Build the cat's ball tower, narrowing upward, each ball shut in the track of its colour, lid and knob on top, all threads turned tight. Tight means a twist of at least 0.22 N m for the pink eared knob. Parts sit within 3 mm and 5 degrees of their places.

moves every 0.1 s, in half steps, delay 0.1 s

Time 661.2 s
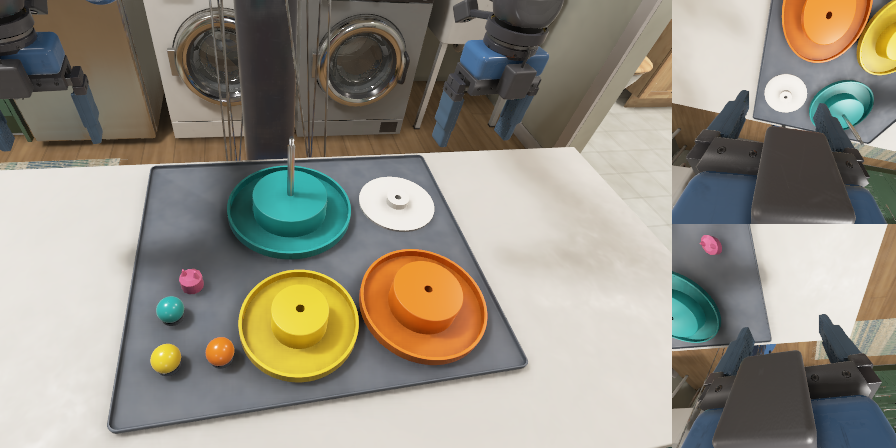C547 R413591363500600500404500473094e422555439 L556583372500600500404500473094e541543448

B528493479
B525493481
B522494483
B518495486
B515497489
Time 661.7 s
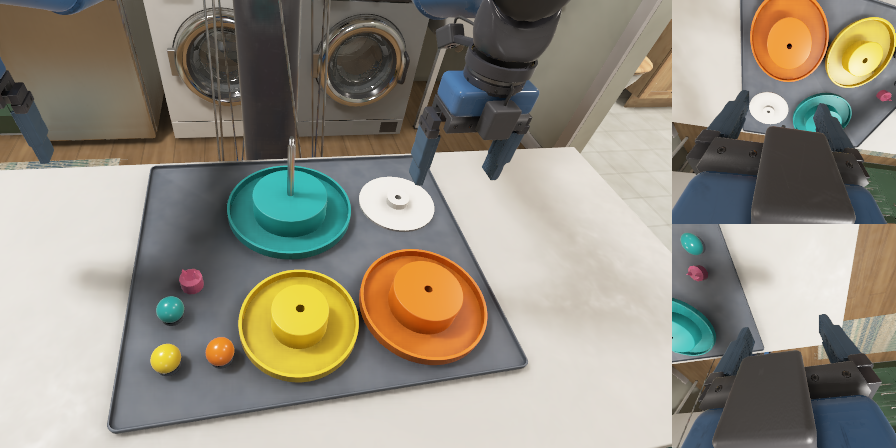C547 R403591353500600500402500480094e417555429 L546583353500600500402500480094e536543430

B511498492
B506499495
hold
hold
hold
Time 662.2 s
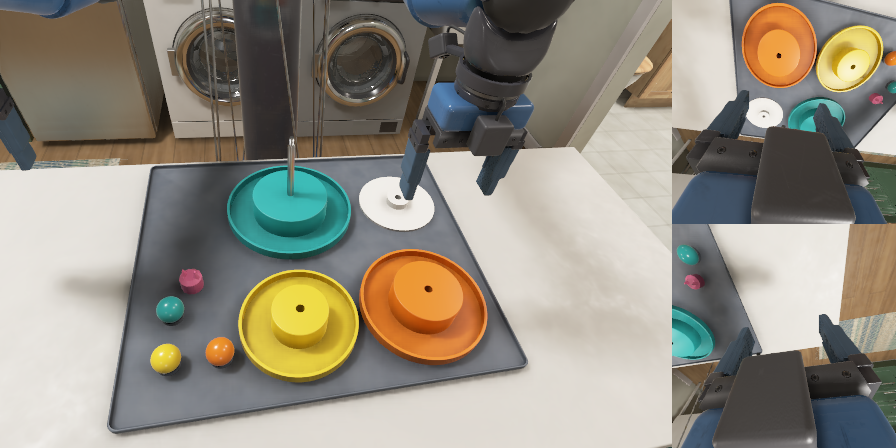C547 R401591352500600500402500481094e416555427 L544583348500600500402500481094e535543426

hold
hold
hold
R519502493500498500466 L514506497493500499460
R541504483500496500500 L529512496485500497460
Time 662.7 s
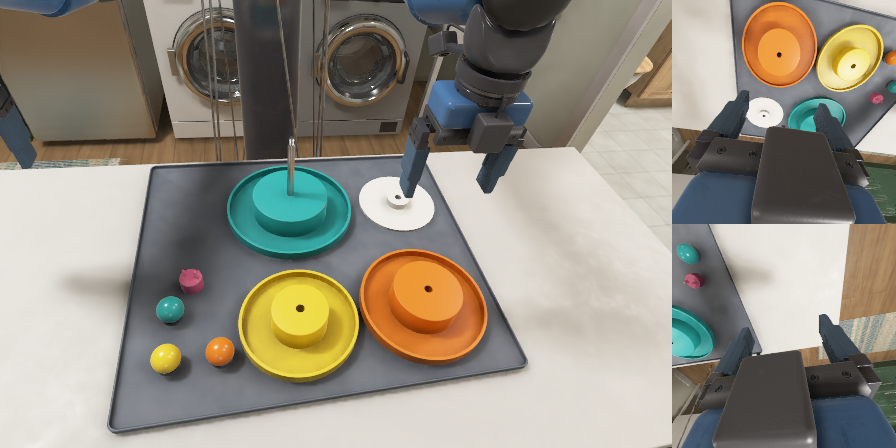C547 R402591351500600500402500481094e416555426 L545584348500600498402500481094e536544427

R566504475500494500500 L547520496478500496460
R584506467500492500500 L563528494470500495500
R596510464500490500500 L571530493465500493460
R599510460500490500500 L571530490465500493460
R599510460499492498500 L569530489465500493472
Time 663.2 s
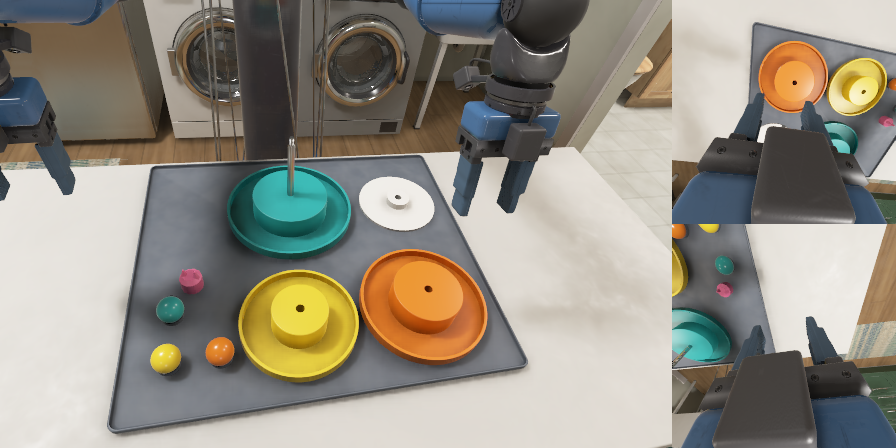C547 R425593342499600501404500473060e424552419 L561591346505595471402500481040e540552439

R596510459499492498500 L563526492467500492500
R592510461500490500500 L549520495474500493500
R590508465499490498500 L534514496482500496500
R571506472499494498500 L519506497490500498500
R548504480497496499500
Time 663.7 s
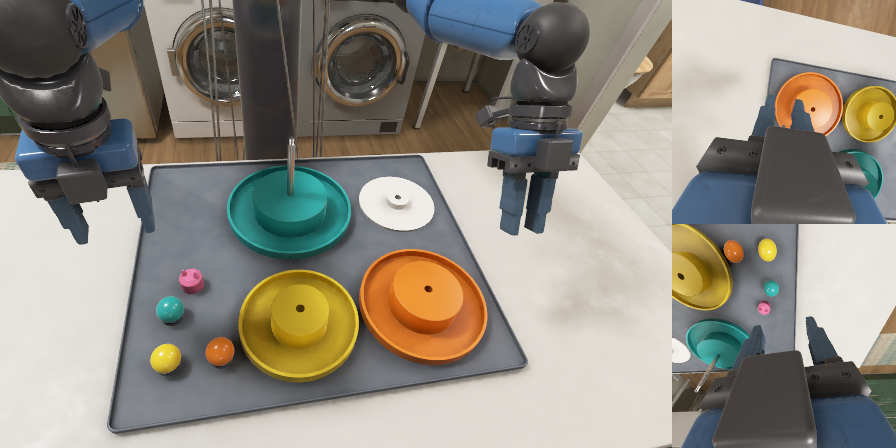C547 R450596332500600501406500466060e434546409 L573596345509587451402500482026e541555448

R524500490
hold
R498498501500500500500
hold
hold
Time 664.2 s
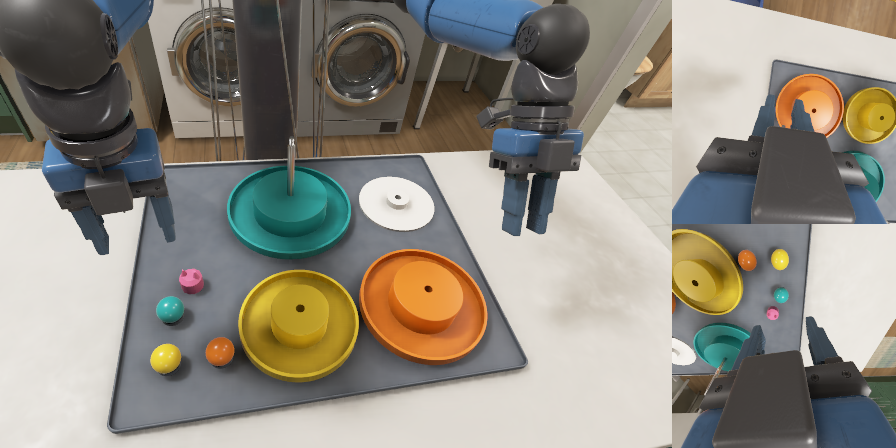C547 R453596331500600500406500465060e435545408 L573596345509587451402500482026e541555448

R500500500 L501502502
R500508500e500508500 L500508500e499508503
R498520501e500520500 L500520500e500522500
R498534501e500534500 L500532500e500534500
R500544500e500540500 L500544500e499540503
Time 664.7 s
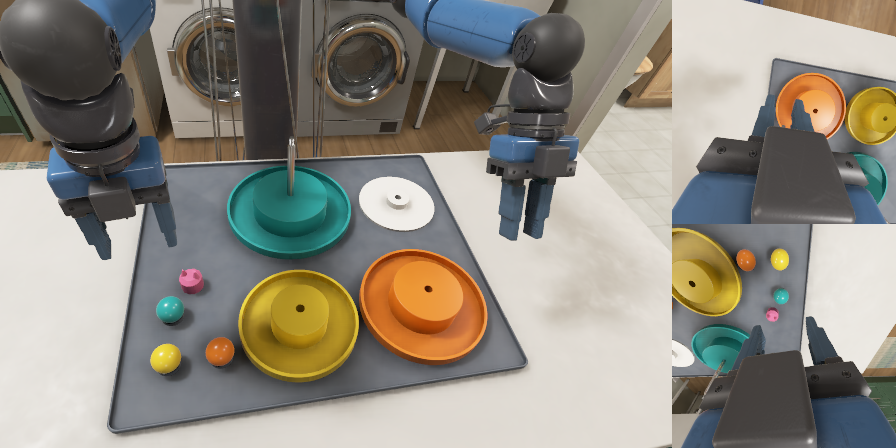C547 R452601331500600500406500465060e435549408 L573601345509587451402500482026e541560448

R500550500e500540500 L500550500e499542503
R500544500e500540500 L500544500e499540503
R500538500e500540500 L500538500e500540500
R501538502e500540500 L500540500e500540500
R501540502e500540500 L500540500e500540500
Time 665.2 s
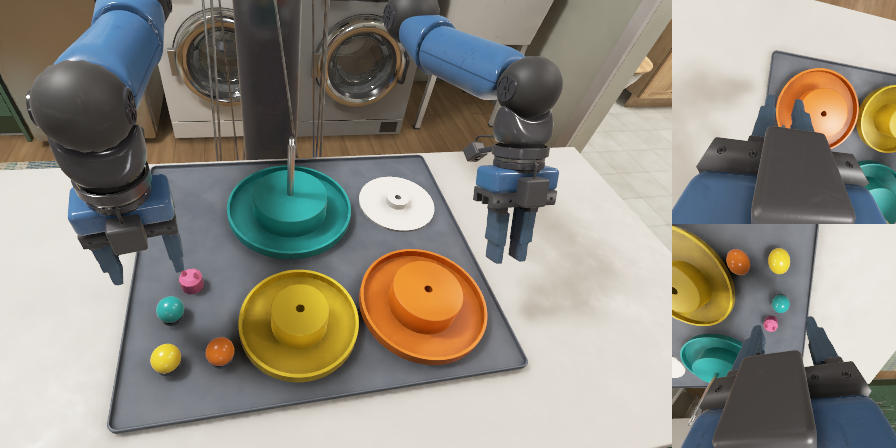C547 R453613331500600500406500465060e435560408 L573613345509587451402500482026e541571448

R500540500e500540500 L500538500e499540503
R500538500e499540498 L500538500e499540503
R500538500e500540500 L499538503e499540503
R500538500e500540500 L499536503e498540501
R498530501e499540498 L500530500e500540500
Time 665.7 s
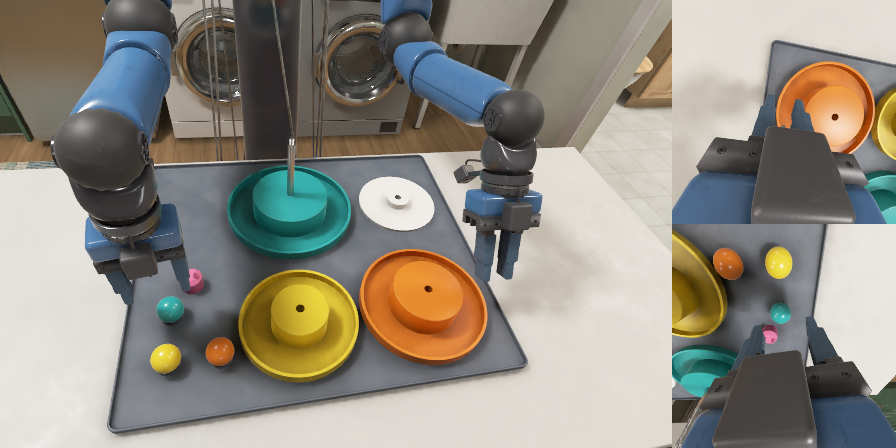C547 R453625331500600500406500465060e435571408 L573624345509587451402500482026e541582448

R498518501e499532498 L500520500e501532497
R500506500 L500506500
hold
hold
hold
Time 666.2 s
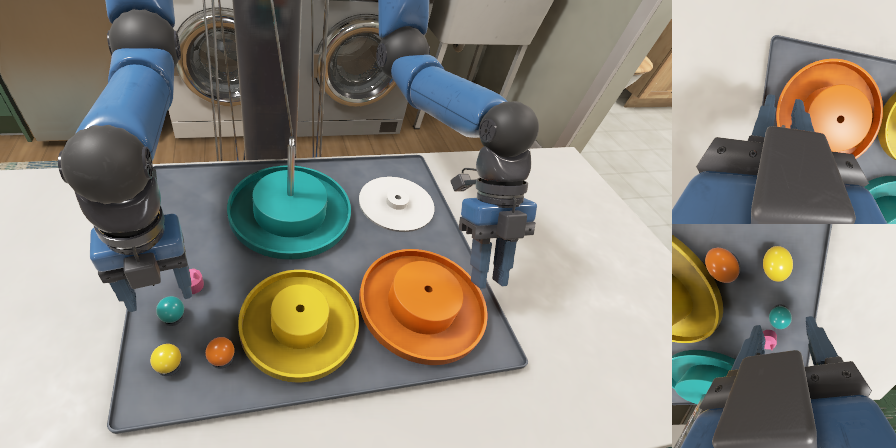C547 R453627331500600500406500465060e435575408 L573627345509587451402500482026e541586448

hold
R505512502
R511524503
R508534503
R503540501
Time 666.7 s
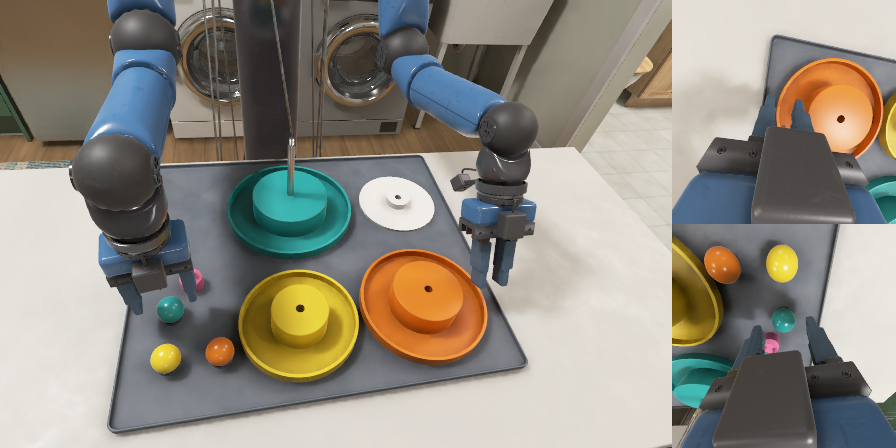C547 R454632331500600500406500465060e436576409 L573627345509587451402500482026e541586448

R500538500
R500530500
R500516500
hold
hold
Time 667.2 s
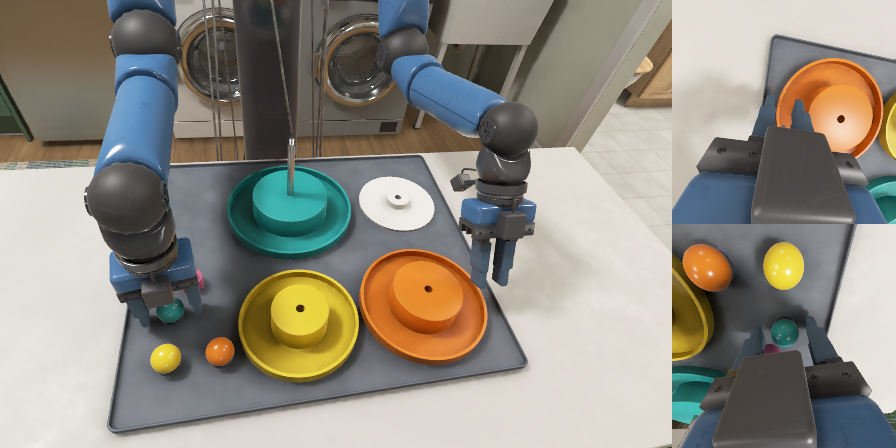C547 R454638331500600500406500465060e436575409 L573627345509587451402500482026e541586448

R498498501502500499460
R498500501502500499460
R500500500500500500460
hold
R500498500500500500460
R500500500500500500461
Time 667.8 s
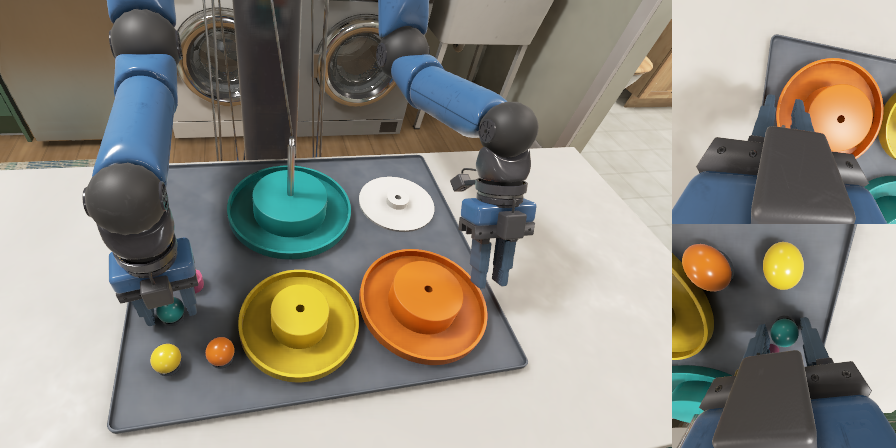C547 R454638331500600501406500465037e436575408 L573627345509587451402500482026e541586448

R500500500
hold
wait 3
R500480500
R500458504
R499440521497496499500
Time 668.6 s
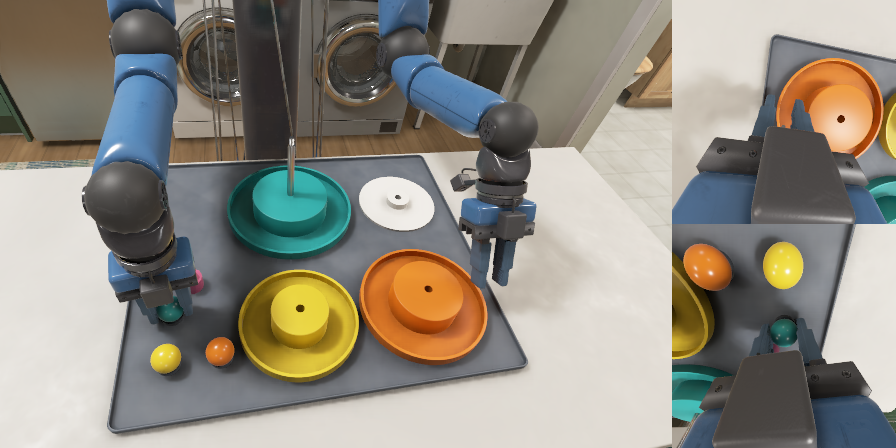C547 R454635331500600500406500465036e436576409 L573627345509587451402500482026e541586448

R500436543497488499500
R500456570496480497500
R501484592496474497500
R503498605496472497500
R503500605495472496500
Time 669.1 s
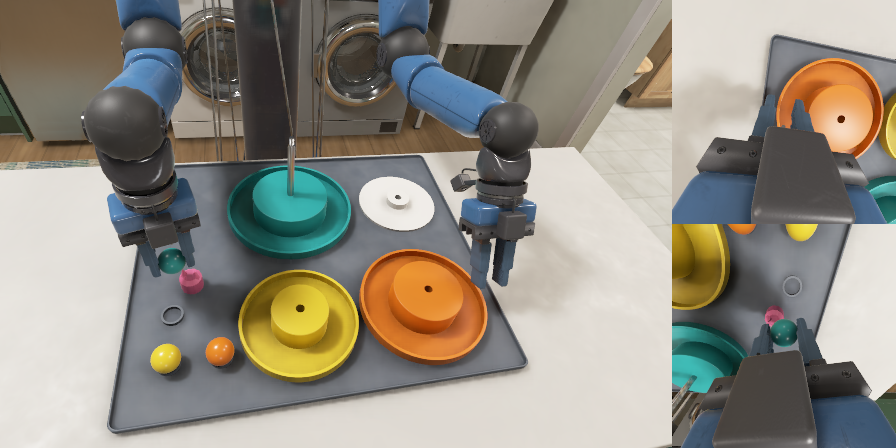C547 R454624348502600496414500450036e432587428 L573627345509587451402500482026e541586448

R503502605495472496500
R505502605495472496500
R515500603495472496500
R528500598495470496500
R544502594497470495500
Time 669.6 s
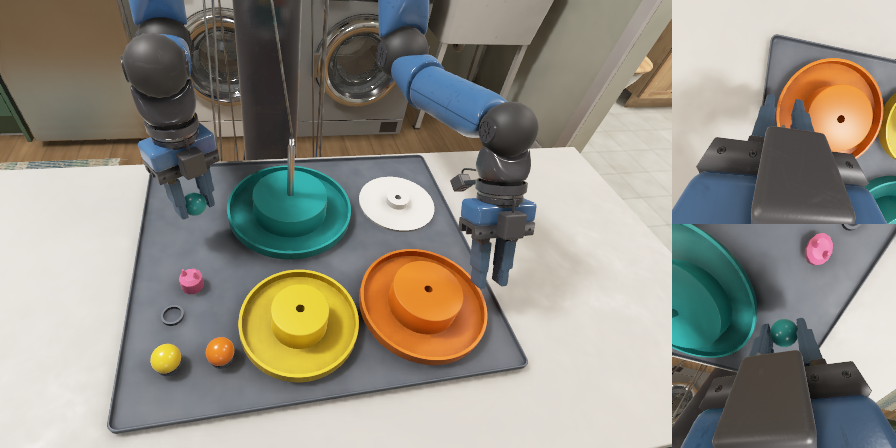C547 R457624377508599492430500428036e426593454 L573627345509587451402500482026e541586448

R557502588497474495500
R564502579497476495500
R563506569497476495500
R544520545500484496500
R521532523501492497500
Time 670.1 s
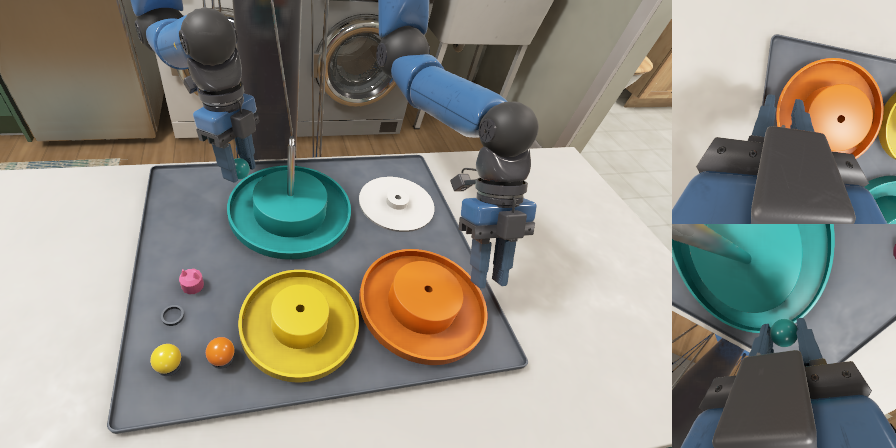C547 R472625398514599491449499414036e420593466 L573627345509587451402500482026e541586448

R506524508
R503508501
hold
hold
hold
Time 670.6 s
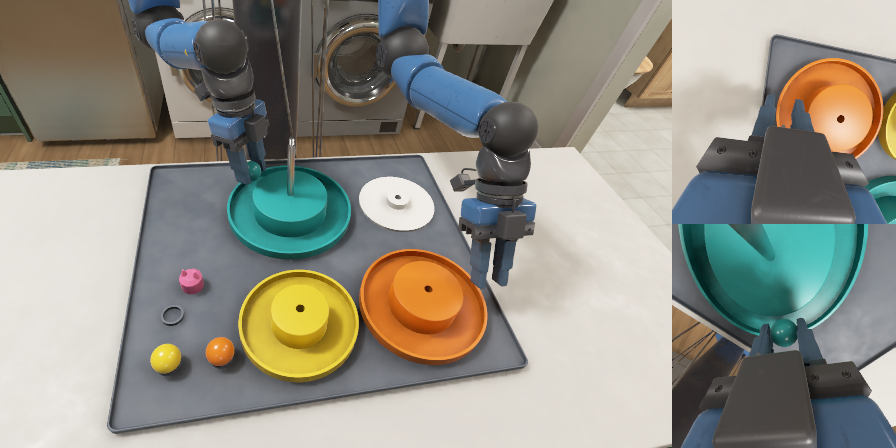C547 R474629400515599492451500413036e420593467 L573627345509587451402500482026e541586448

R500514500 L504510503
R499530498 L507524505
R501534497 L506534503
R502530499499500498512 L501540502
R500520500 L500538500
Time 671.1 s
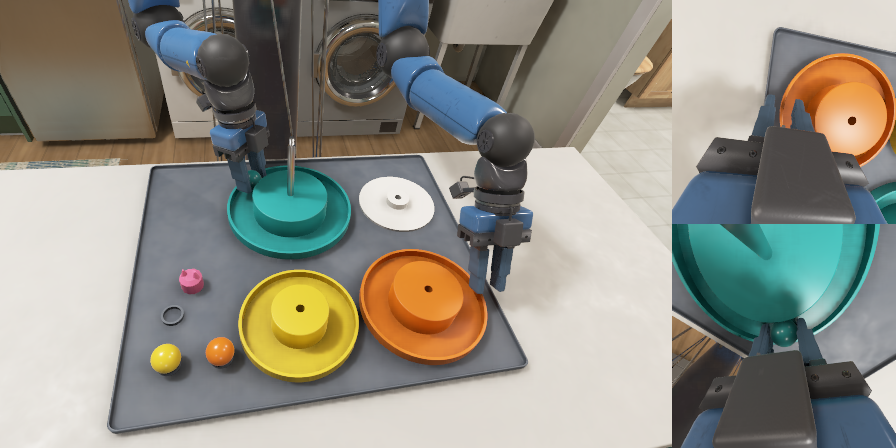C547 R474636400515598492451500413036e419593468 L574634345509587451402500482026e541587449

R500506500500500500500 L500530500
L500514500
hold
hold
L498500501498498501474
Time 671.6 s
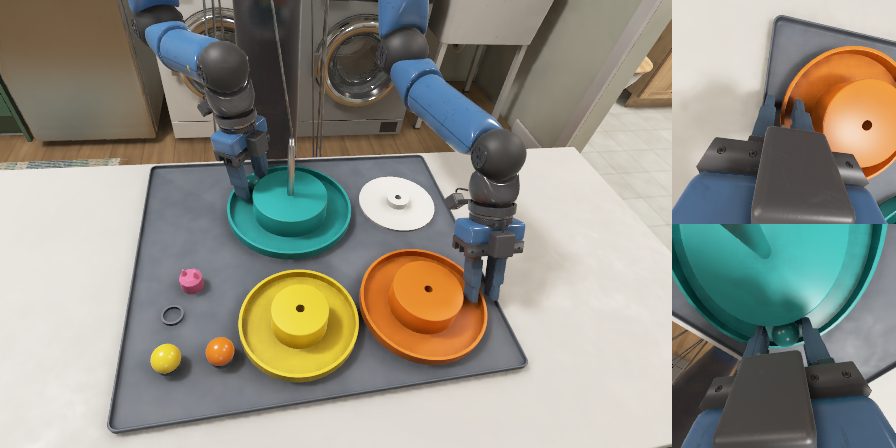C547 R474637400515599492451500413048e419593468 L574638345509587451402500482026e541587449

hold
L500500500500500500500
hold
hold
hold
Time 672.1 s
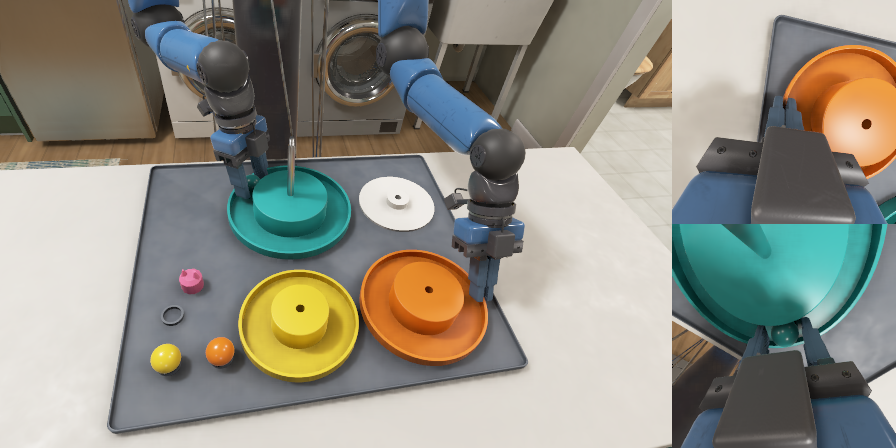C547 R474637400515598492451500413048e419593468 L574638345510587451402500481006e541587449

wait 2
R500482500 L490484507500502500500
R499460498500500500512 L477466516500504500500
R501440484499498498500 L463442524501506502500
R501434463497496495500 L451424532499508503500
R500456435495492491500 L447418537498510501500
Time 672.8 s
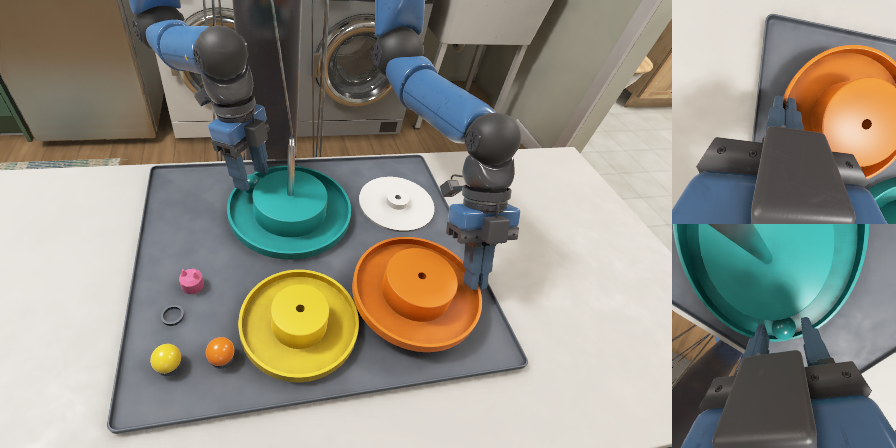C547 R474627397517598491452500412048e422594464 L568629349508587451401500485006e538589455

R500482410494488488500 L444418536500510500500
R503494397494488488500 L446418535501508502500
R503498397494488488500 L444416536501510502500
R501498398493488486500 L444416536501510502500
R502498400493488486500 L442418539501510502500
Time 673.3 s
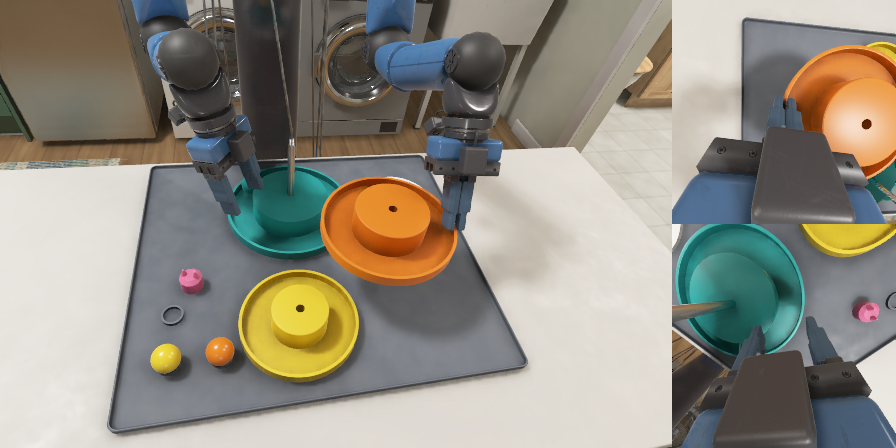C547 R475623371529595489462501407060e429592446 L553606360503587450400501494006e534591459

R503496402493490486500 L436424542499510503500
R502496400494490485500 L431434545499512503500
R502498400494488485500 L425450550501514502500
R504498399494488485500 L418468554501514502500
R505496401494488485500 L414490556501514502500
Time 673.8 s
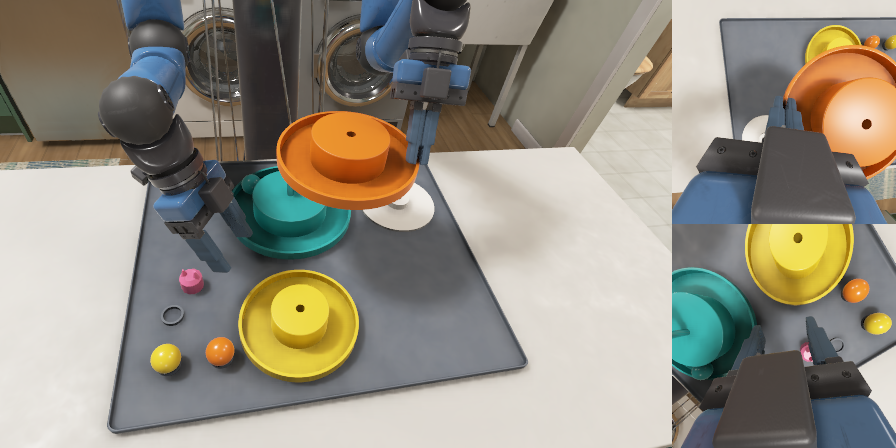C547 R475623343544589488473501404060e432585424 L534589372498587450400500506006e530591462

R503496402495488487500 L418508554501514502500
R502500404495490487500 L435514545501512502500
R502504413495492487500 L457514529499508503500
R502518443497494490500 L478508514499504503500
R503530471
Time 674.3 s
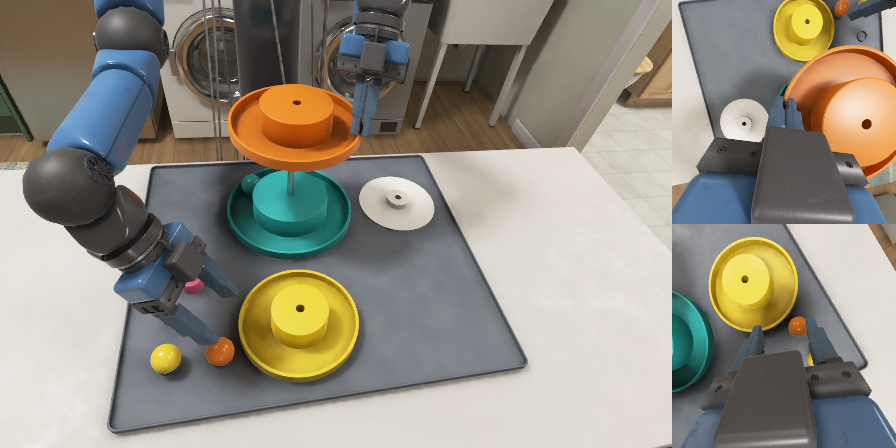C547 R476623317556582490483500401060e431570401 L517591384493587450401500516006e528593473

R503522492
R500506500498500501500 L501498502
hold
R501500502
hold
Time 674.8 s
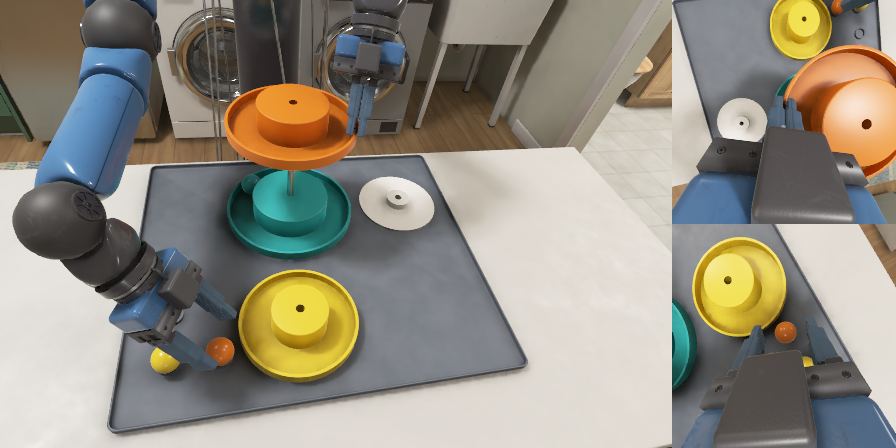C547 R476627315557582490484500401060e432568400 L517591384492586450401500516006e528593473

hold
hold
R501512502 L498508501
R501526502 L498518501499500503500
R501534502 L499522503
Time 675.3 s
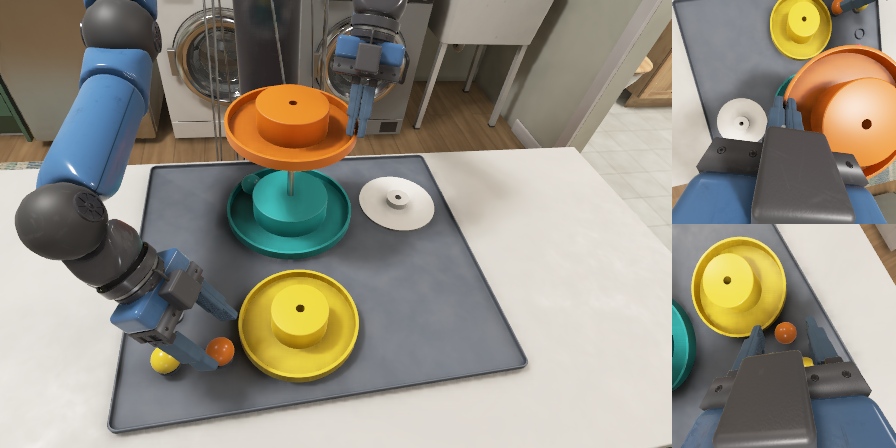C547 R476629315557582491484500401060e432568399 L517593384492586450401500516006e528593474

R501538502 L501520502
R501536502 L500522500
R500528500500500500460 L498522501
R500516500500500500460 L498524501
R500504500501500502460 L499528503
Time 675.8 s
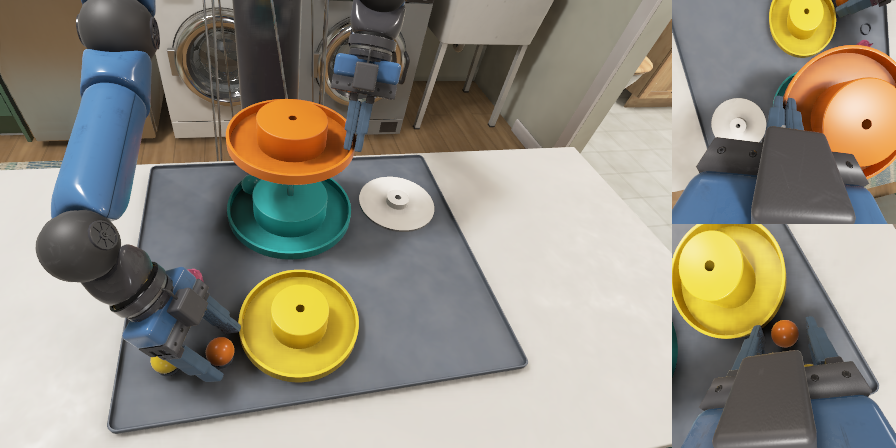C547 R476637316557582491484500401060e432565396 L517599384492586450401500516006e529594479

L500540500
R501504502498500501460 L500552500
R500500500498500501460 L500560500
R498500501500500500490 L501562502
R498500501500500500490 L500560500
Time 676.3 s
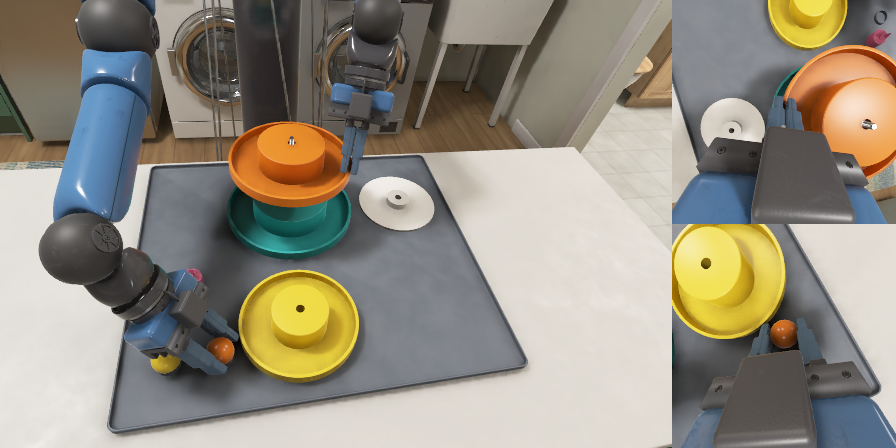C547 R476638316556582491484500401036e432565396 L517613384492586450401500516006e530593487

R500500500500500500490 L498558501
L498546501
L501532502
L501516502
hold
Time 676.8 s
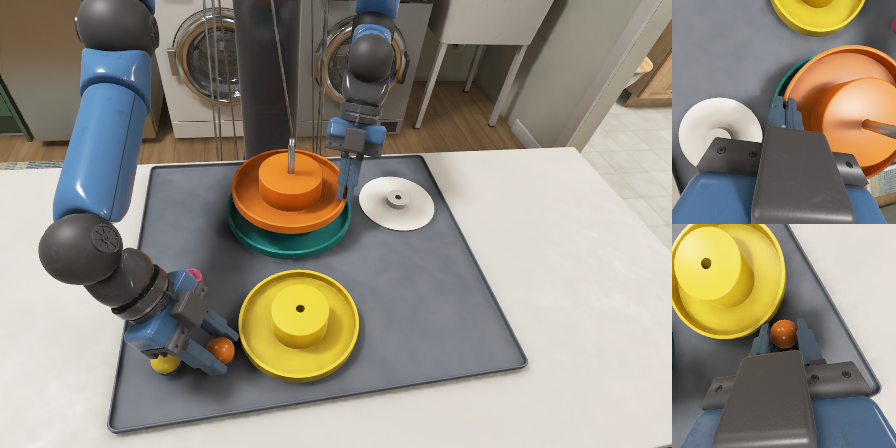C547 R476638316557582491484500401036e432565396 L517626384492586450401499516006e530593491

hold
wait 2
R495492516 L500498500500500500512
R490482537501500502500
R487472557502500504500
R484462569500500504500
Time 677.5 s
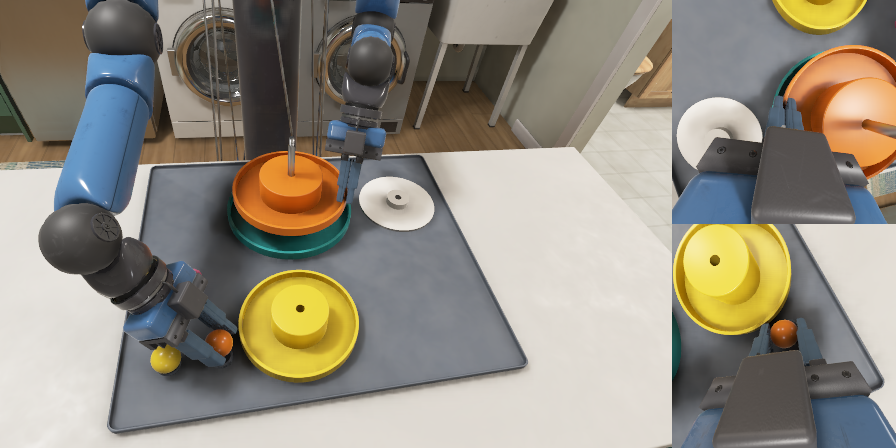C547 R475635321556583491484500401037e431575407 L517626384492586450401500516006e530593491

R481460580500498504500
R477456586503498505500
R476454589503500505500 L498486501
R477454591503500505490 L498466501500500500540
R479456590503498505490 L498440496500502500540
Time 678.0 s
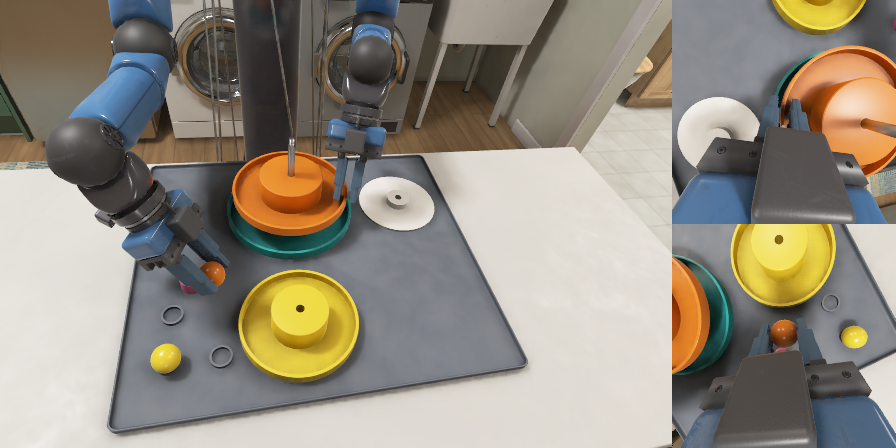C547 R469624344551586491484499401036e428587429 L517624384492586450401500516024e530593490

R482456591503498505490 L497418490500502500540
R491462595503500505500 L490430464500506500540
R502470598503500505500 L480458431498512501534
R517480597503498505500 L473488410496516500500
R529490595503498505500 L470510403496518500500
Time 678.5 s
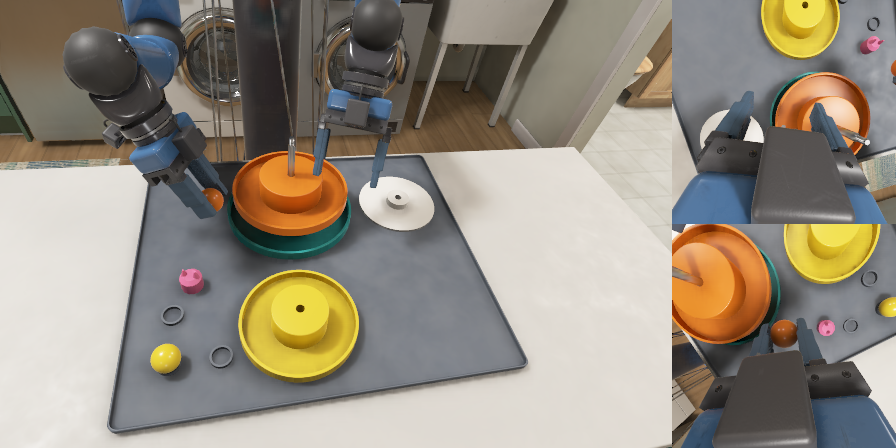C547 R466613370546588492484500401036e426593449 L514608373488586450403500522094e528593472

R536498594503500505500 L470520403496518502500
R538502591501500506500 L470522403496518502500
R530516566 L470522403496518502500
R516530535 L470522403495518503500
R506526512 L471524405495516503500
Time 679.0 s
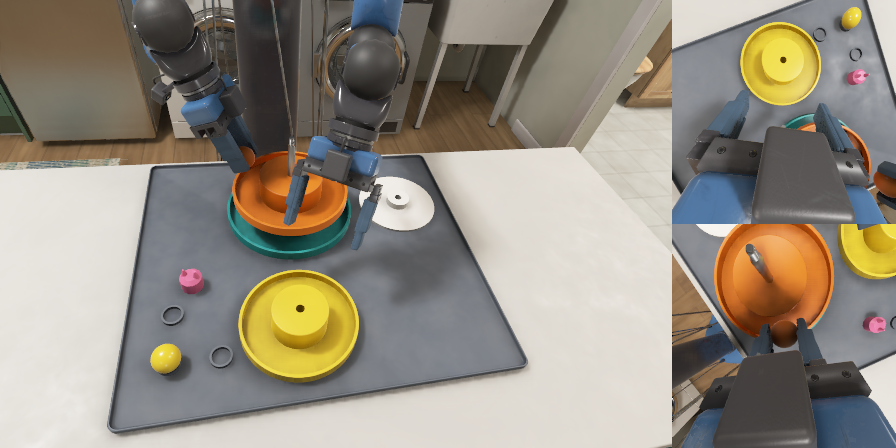C547 R475615392542591493484499401036e422594464 L505614346478584450408499539094e526587449

L473528408496516500500
L481532433496512500500
L490538467498506501500
L497528490
L500510500
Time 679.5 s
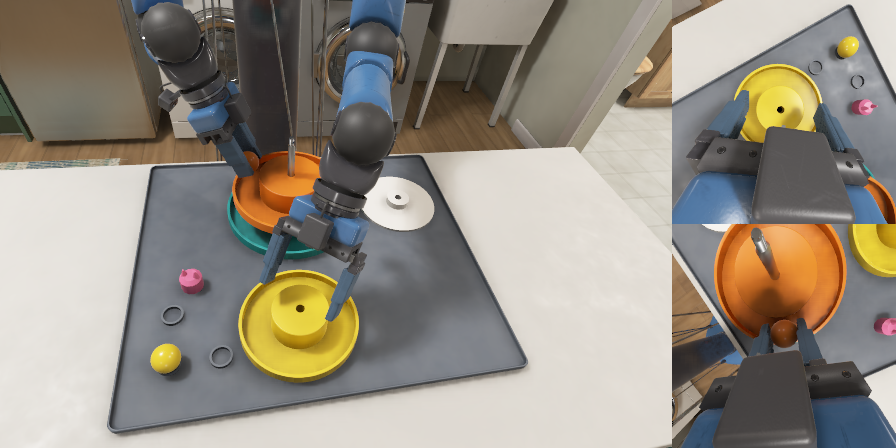C547 R475617392542590493484500401036e422594465 L500622328472583451413499549094e524581436

hold
hold
hold
R500516500 L500514500
R500530500 L501528502
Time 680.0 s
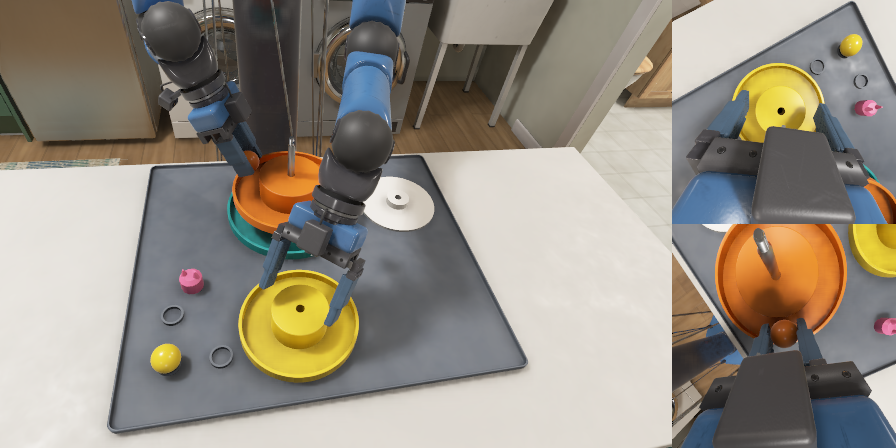C547 R475618392542590493484500401036e422594466 L500623328472582450413500549094e525581437

R500536500 L499536503
R499532498501500502512 L501538502498502501500
R499520498 L501536502
R500506500 L500530500
L500516500
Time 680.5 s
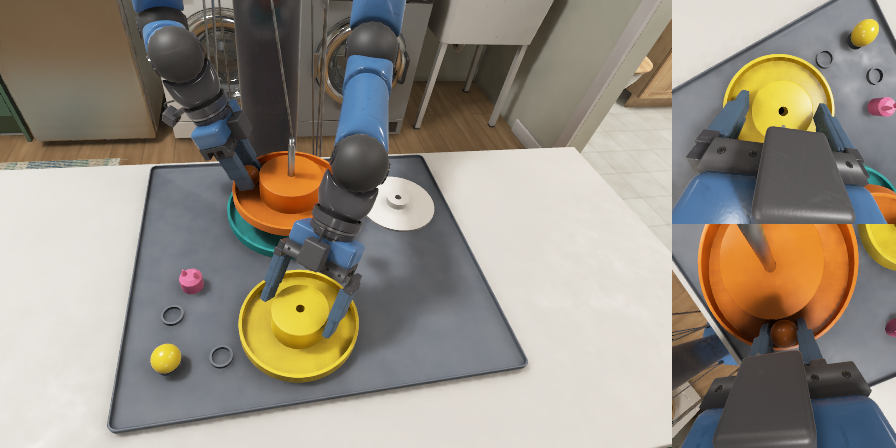C547 R475625392541591494484500401036e421593467 L500633328471582450413500550094e525582437

hold
L499500503
L501500502500500500460
L500500500500500500460
L500500500500500500460
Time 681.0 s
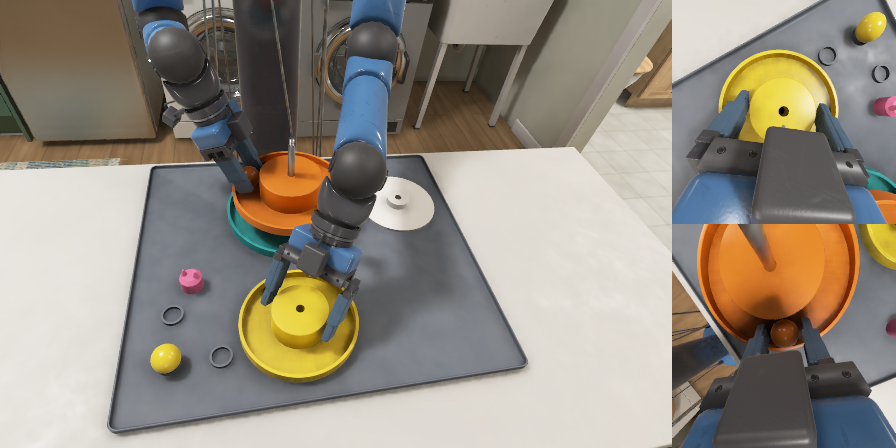C547 R475625392541591494484500401048e421593467 L500634329471582450413500550094e525582437

hold
L500500500500500500460
L500498500500500500490
L500498500500500500490
L500500500500500500490
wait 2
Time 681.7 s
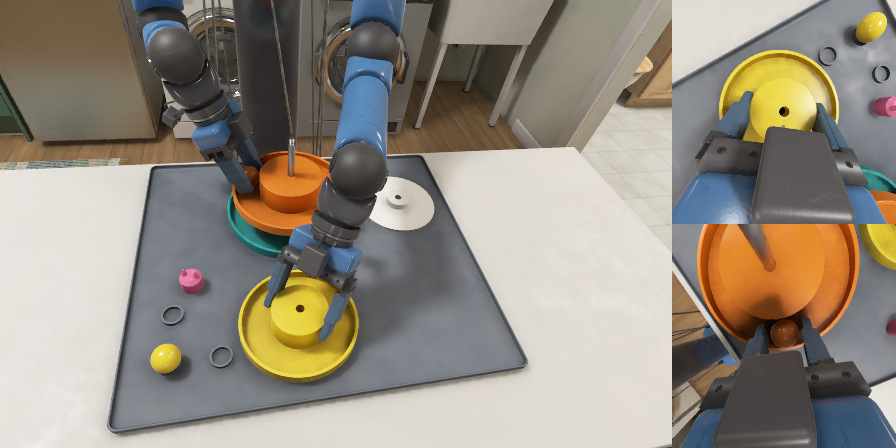C547 R475625392541591494484500401048e421593467 L500635329471582450413500550084e525582437

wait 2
R500478500 L501478502
R500456496500500500512 L503454505
R495442473499504503500 L511432526
R489442449500510504500 L521420550500504500500
R483468421501516506500 L528416562500506500500
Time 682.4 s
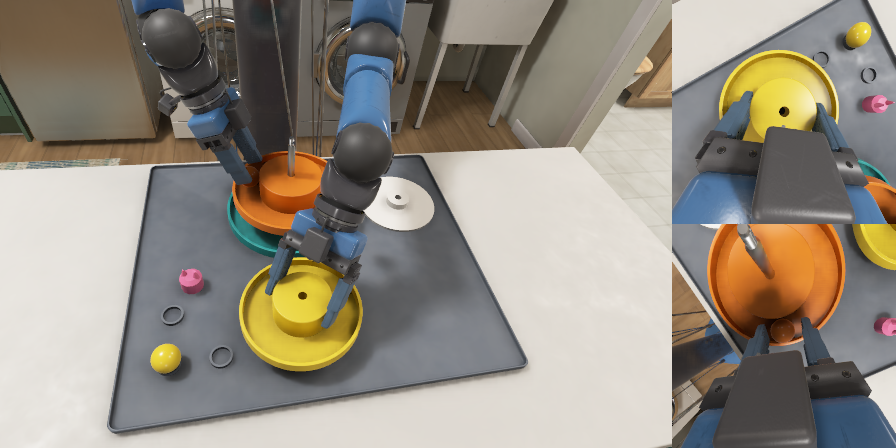C547 R474616388540591492482500402056e424594459 L502623333471582450413500550084e526585442

R480500400503520510500 L531418567500506500500
R476512393504520512500 L533420568500506500500
R476514393503520510500 L532420569500506500500
R478514392503520510500 L530420570500506500500
R476514393503520510500 L527422574500506500500
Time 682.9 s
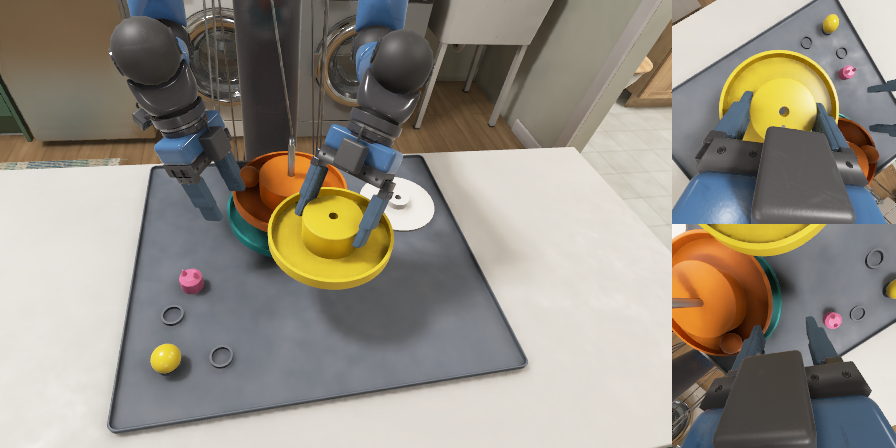C547 R468616360531595489464501407060e431589435 L510601352469582452416500554084e529589452

R476514393503520510500 L517426579500508500500
R476514393503522510500 L500436586500508500500
R476514393503522510500 L468458586501508502500
R476514393503520510500 L441480585501508502500
R478514397505520509500 L423502574502508499500
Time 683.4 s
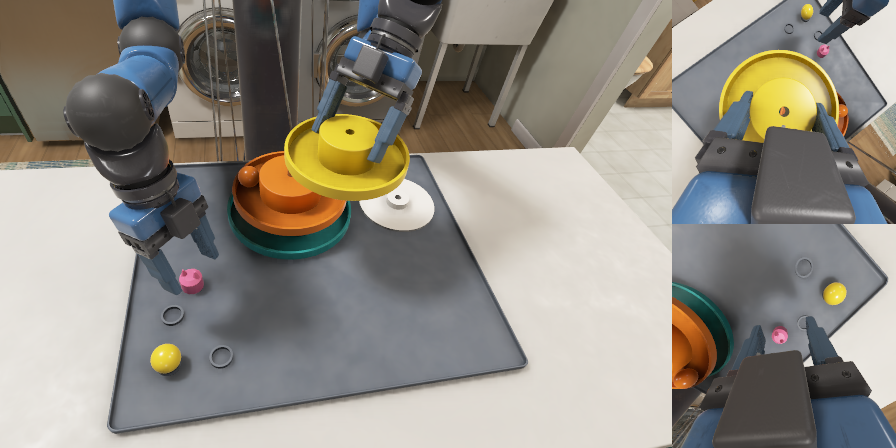C547 R462620330520597488447501416060e434577411 L509585374466582454420500560084e529591462

R480516405505518509500 L419516560502508499500
R486526435503512505500 L431518545501506502500
R494536467499506503500 L451514532499504503500
R499528489 L473508518
R499508498498502501500 L490500507
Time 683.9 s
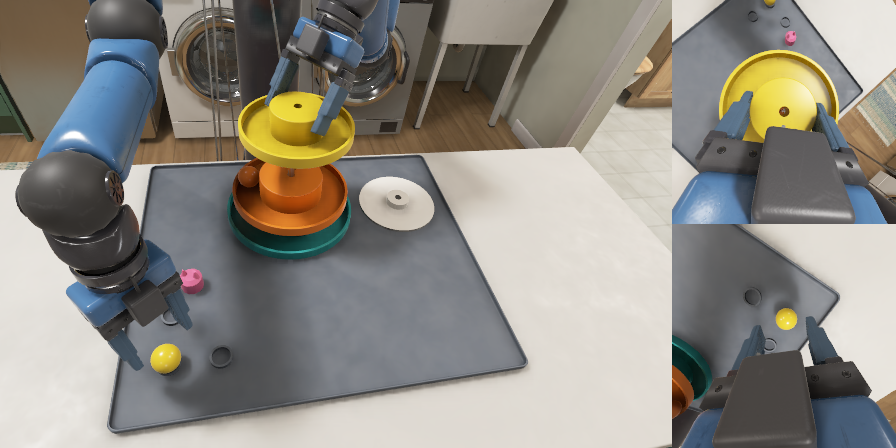C547 R458627312513599490437501422060e435565397 L492589387463582456423500564084e527593472

hold
hold
hold
hold
hold
